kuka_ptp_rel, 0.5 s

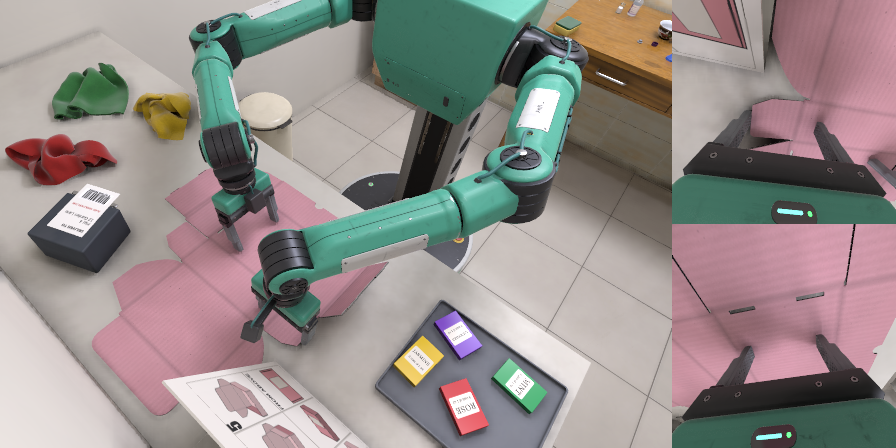R joints 80 24 -79 80 -92 83 -34, 672 -50 17, 1 25 -97, -100 2 0, 92. L joints 94 15 -104 49 -76 81 -146, 781 133 19, 0 -6 -100, 1 -100 6, 93. Torso joints 529. Base. Camera 1008 375 737, -51 -34 -79, -63 78 6

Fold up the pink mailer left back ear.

R: PTP_REL {A1 0.01, A2 -0.06, A3 -0.01, A4 -0.10, A5 0.01, A6 0.02, A7 -0.03}
R: GRIP(92.0)
L: PTP_REL {A1 1.93, A2 -0.76, A3 0.96, A4 -0.68, A5 0.55, A6 2.41, A7 0.25}
L: GRIP(92.0)
